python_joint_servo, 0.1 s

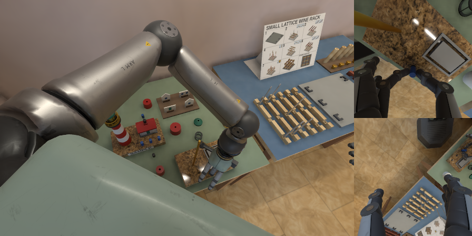R joints -18 129 22 122 -68 30 52, 425 -368 1165, 0 0 -100, 0 100 0, 126, tips 0 -75 145, 23 74 147, 0 74 147, -23 74 147. L joints 87 2 -118 105 -63 -6 0, 352 -30 863, -7 0 -100, 98 -20 -7, 12, tips 0 16 145, 23 -78 145, 0 -14 147, -23 -78 145. Torso joints 817. Base. Head 26 57. Camera 118 28 1530, 49 24 -84, 43 -90 0
right.servo_j([-0.308, 2.248, 0.393, 2.134, -1.195, 0.531, 0.908])
right.gripper.move(0.126)
right.move_thumb(0.000, -0.075, 0.145)
right.move_index(0.023, 0.074, 0.147)
right.move_middle(0.000, 0.074, 0.147)
right.move_ring(-0.023, 0.074, 0.147)
left.servo_j([1.523, 0.030, -2.052, 1.826, -1.098, -0.098, -0.003])
left.gripper.move(0.012)
left.move_thumb(0.000, 0.016, 0.145)
left.move_index(0.023, -0.078, 0.145)
left.move_middle(0.000, -0.014, 0.147)
left.move_ring(-0.023, -0.078, 0.145)
torso.move(0.817)
base.move(0.000, 0.000, 0.000)
head.move(0.450, 0.999)

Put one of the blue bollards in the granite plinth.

right.servo_j([-0.309, 2.248, 0.393, 2.134, -1.194, 0.530, 0.908])
left.servo_j([1.544, 0.039, -2.035, 1.853, -1.108, -0.087, 0.004])
left.gripper.move(0.018)
left.move_thumb(0.000, 0.018, 0.145)
left.move_index(0.023, -0.077, 0.145)
left.move_middle(0.000, -0.017, 0.147)
left.move_ring(-0.023, -0.077, 0.145)
base.move(0.000, 0.000, -0.001)
